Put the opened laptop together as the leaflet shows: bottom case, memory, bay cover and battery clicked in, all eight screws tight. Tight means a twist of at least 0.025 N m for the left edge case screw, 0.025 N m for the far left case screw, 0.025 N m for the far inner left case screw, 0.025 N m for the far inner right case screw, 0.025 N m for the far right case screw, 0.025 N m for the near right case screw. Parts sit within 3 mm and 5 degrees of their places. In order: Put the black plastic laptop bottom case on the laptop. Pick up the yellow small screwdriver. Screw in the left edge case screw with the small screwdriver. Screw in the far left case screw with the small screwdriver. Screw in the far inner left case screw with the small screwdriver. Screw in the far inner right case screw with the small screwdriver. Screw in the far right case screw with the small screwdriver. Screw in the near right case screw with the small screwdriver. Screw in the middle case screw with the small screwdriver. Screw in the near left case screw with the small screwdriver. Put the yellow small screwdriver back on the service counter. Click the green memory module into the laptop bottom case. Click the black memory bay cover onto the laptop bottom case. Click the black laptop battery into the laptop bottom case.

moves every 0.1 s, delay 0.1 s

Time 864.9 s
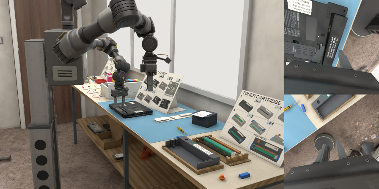C514 R506585600500600500511500401030e480496548 L458655767500600500410500456047e436550812

hold
L500500500500500500463
hold
hold
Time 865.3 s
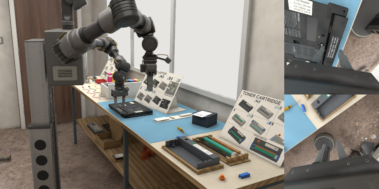C514 R506585600500600500511500401030e480496548 L458655767499600500410499456047e436550812

hold
hold
hold
L500502500
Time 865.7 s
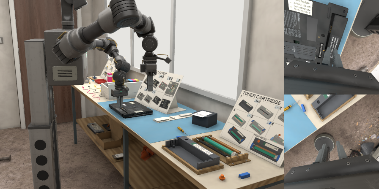C514 R506585600500600500511500401030e480496548 L458655767499600500410499456009e436550812

L500508500
L500510500
L500509501
L500506500
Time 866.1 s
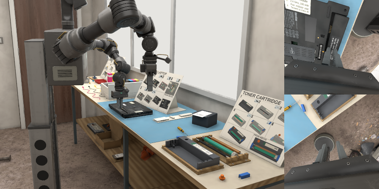C514 R506585600500600500511500401030e480496548 L458658767499600500410499456009e437551812

L500505500
L499505500
L499505500
L499506500
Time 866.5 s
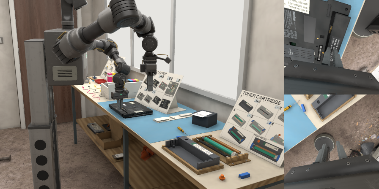C514 R506585600500600500511500401030e480496548 L458659767500600500410500456009e437553811

L499508500
L499509500
hold
hold
L499511500
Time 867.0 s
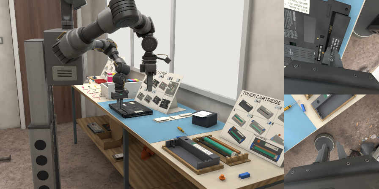C514 R506585599500600500511500401030e480496548 L458659767500600500410500456009e437553812

L499513500
hold
hold
hold
L499511500500500500540
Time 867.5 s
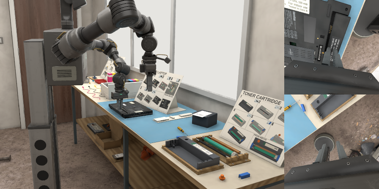C514 R506585599500600500511500401030e480496548 L458659767500600500410500456009e437553812

L499508500500500500540
L499503500500500500540
L499498500500500500530
L499491500
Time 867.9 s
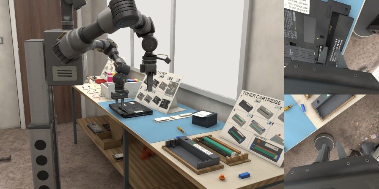C514 R506585600500600500511500401030e480496548 L458659767500600500410500456035e437553812

L500485500500500500500
L500484500
L500487500
L500491500
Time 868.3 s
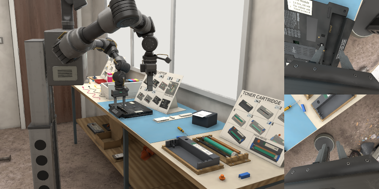C514 R506585600500600500511500401030e480496548 L458655767500600500410500456050e436550812

L500494500
hold
hold
hold
